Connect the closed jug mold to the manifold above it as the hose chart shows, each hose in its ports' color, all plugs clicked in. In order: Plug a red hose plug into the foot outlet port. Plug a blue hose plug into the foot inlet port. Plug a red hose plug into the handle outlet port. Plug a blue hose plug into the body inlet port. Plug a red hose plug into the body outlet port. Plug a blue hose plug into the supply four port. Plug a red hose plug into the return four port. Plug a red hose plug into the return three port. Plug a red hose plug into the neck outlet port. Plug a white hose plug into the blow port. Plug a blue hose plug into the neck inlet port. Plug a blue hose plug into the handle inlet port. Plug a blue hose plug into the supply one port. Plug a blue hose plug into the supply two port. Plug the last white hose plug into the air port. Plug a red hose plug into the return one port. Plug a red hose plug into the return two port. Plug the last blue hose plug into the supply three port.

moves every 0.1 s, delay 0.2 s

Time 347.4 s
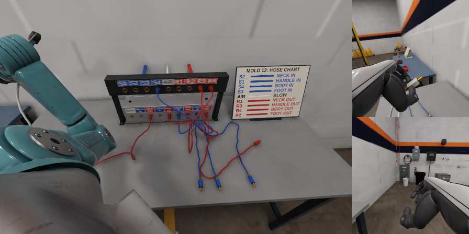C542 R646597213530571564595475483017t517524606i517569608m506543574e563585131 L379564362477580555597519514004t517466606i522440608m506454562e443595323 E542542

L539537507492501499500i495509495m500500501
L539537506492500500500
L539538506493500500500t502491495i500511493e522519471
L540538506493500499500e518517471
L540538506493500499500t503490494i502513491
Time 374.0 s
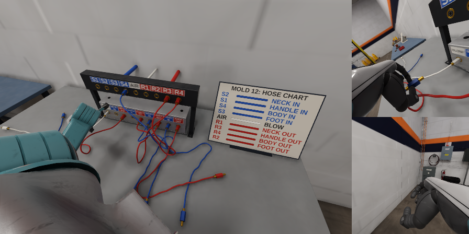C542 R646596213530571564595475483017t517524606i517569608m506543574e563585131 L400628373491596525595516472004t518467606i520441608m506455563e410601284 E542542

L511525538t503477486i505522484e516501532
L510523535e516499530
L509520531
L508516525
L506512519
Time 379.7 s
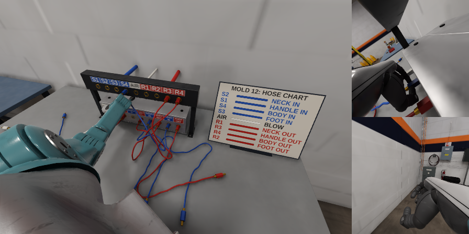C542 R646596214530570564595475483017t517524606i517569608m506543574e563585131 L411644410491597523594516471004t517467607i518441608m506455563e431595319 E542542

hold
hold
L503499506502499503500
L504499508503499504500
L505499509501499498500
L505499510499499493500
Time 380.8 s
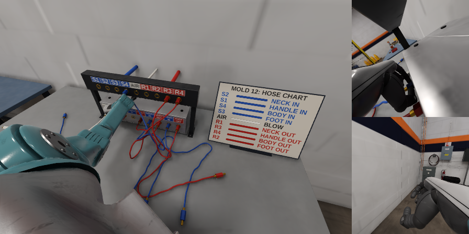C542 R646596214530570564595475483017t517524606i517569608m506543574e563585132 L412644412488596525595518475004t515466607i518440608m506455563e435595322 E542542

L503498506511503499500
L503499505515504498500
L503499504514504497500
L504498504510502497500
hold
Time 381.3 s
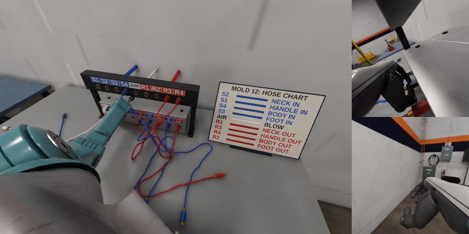C542 R646596213530570564595475483017t517524606i517569608m506543574e563585131 L412644412495592540595517474004t514466606i518440608m506455563e430599314 E542542

hold
L503498505501501500500
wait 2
L502499502t505482489i504518488
L501499500500500500500t502494497i502507497
L500499499t500501500i500499500e496498500
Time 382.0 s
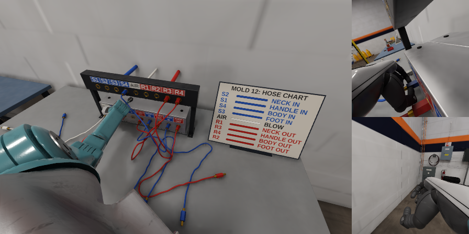C542 R646596213530570564595475483017t517524606i517569608m506543574e563585131 L412644412496590543595516475004t514466606i518440609m506455563e429599313 E542542

Lt500502500
L500500499t500502500i499498499
L500501497t500503500i500498499
L498499491t500506501i499494500m500501502
L496497485t501510501i499492500m500501505
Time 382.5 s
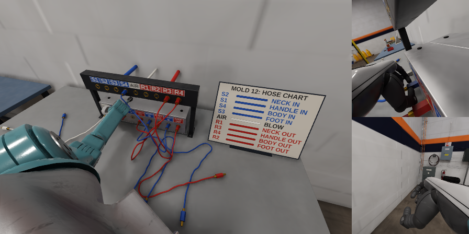C542 R646596213530570564595475483017t517524606i517569608m506543574e563585131 L412644412496590543595516475006t514468606i518438608m506455563e428599312 E542542

L494491476t502511500i499494499m500502507
L491485469t503503499m500501507
L489480464t502499499m500500506
L490478464
L492481472
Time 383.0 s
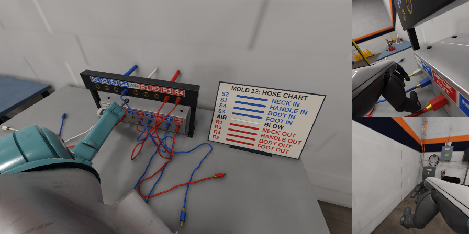C542 R646596213530570564595475483017t517524606i517569608m506543574e563585131 L408638398496590542595516475018t517477606i517431607m506457572e420602299 E542542

L494487482t500499500m500500501e487498483
L497493491m500500501
hold
hold
hold
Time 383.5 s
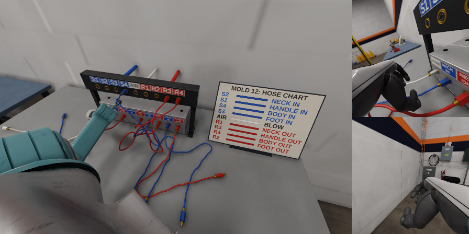C542 R646596213530570564595475483017t517524606i517569608m506543574e563585131 L405632390494590542595518475017t517475606i517430607m506457574e415602292 E542542

hold
hold
L496501501
L492503502
L486506504
L481508505
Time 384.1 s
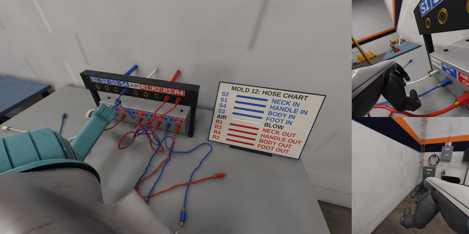C542 R646596213530570564595475483017t517524606i517569608m506543574e563585131 L404633390494590543595518475017t517475606i517430607m506457574e414602292 E542542

L479508505
L478507505
L476506505
L474504503
L474502501
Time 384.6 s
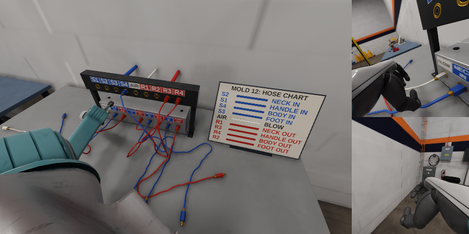C542 R646596213530570564595475483017t517524606i517569608m506543574e563585131 L392637393496590543595516475017t517475606i517430607m506457574e412600293 E542542

L475500497e489492497
L477498489
L479496482
L482495477
L484494476
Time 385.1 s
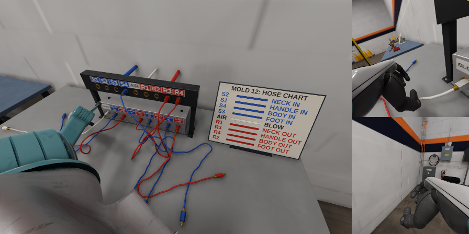C542 R646597213530570564595475483017t517524606i517569608m506543574e563585131 L379636388496590543595516475017t517475606i517430607m506456574e407597289 E542542

L487496480
L491498487
L495499494
hold
hold
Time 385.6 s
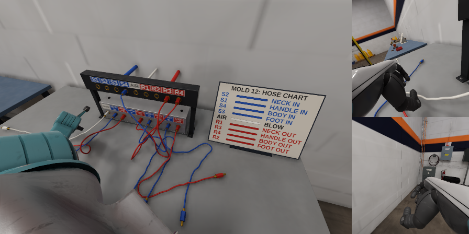C542 R646597213530570564595475483017t517524606i517569608m506543574e563585131 L374634381496590543595516475017t517475606i517430607m506456574e404596281 E542542

hold
L506498499500502500500e497498497
L512495499501504500500e496498493
L523491499502508499500
L533488498503511498500
L541484497504514497500
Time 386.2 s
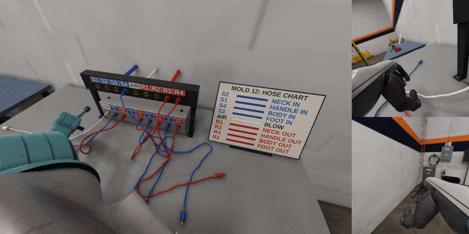C542 R646596213530570564595475483017t517524606i517569608m506543574e563585131 L381631380500590545593516467017t517475606i517430607m506456574e403596278 E542542

L546482497505516497500e497497483
L549481498505517497500
L549481498505517497500
L549481497505517497500
L549481497504517497500e495495494
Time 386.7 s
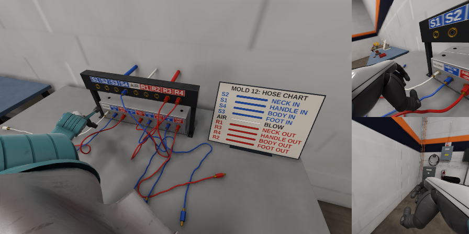C542 R646597213530570564595475483017t517524606i517569608m506543574e563585131 L404623379517585549582516445017t517475606i517430607m506456574e402595270 E542542

L549481498504517497500e493493498
L549481498505517497500e494494501
L549481498505517497500
L549481498505517497500
L549481499505517497500
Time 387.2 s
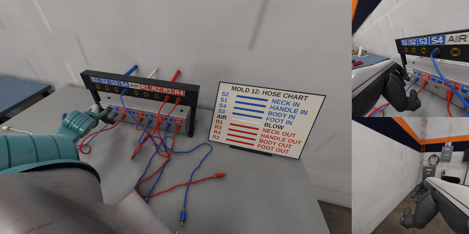C542 R646596213530570564595475483017t517524606i517569608m506543574e563585131 L434611377538579548560518422017t517475606i517430607m506456574e400593269 E542542

L549481499504517497500
L549481499504518497500e495493518
L548482498504517497500e495493520
L544483498504515497500e497495520
L538485499504513497500e499496519
